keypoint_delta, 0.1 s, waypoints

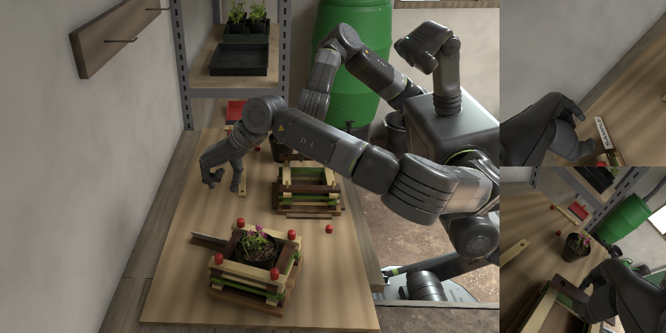R 134 590 998, 2 100 0, 4 0 100, 8, tips 16 31 124, 16 62 126, 7 45 62, -10 43 56, -22 42 51. L -73 524 755, 0 100 0, 96 0 -28, 21, tips 15 -22 124, 15 -72 125, 6 -43 74, -10 -40 66, -21 -39 59. Base. Camera 709, -1 53 85, 100 2 0

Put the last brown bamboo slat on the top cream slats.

R500504500501500507501500492t502516495i502483494m500500501r500499500l500500500 L500500500504500499496500501t500499500i500500500m500500500r500500500l500500500 B500500500
